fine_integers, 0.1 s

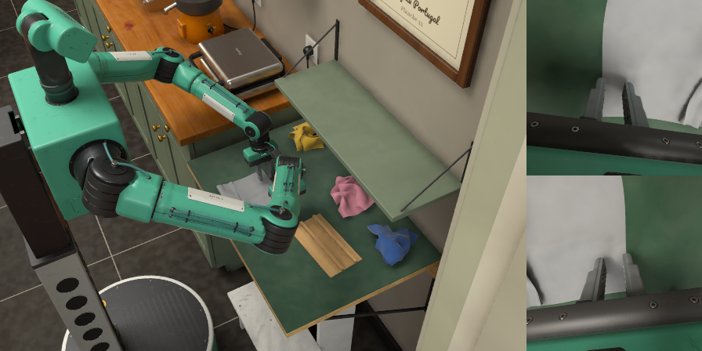R 590 -118 22, 0 13 -99, 100 -1 0, 22. L 592 42 23, 0 -14 -99, -100 1 0, 22. Base. Camera 25 -1251 1504, 28 63 -72, 89 -45 -5
58983,-11805,2167,-21676,-21374,-1445,2188,59182,4219,2275,21296,-21602,1538,2205,0,0,0

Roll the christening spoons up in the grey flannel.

58858,-11834,1565,-21678,-21369,-1451,2188,59189,4235,1677,21295,-21602,1557,2205,5,0,0
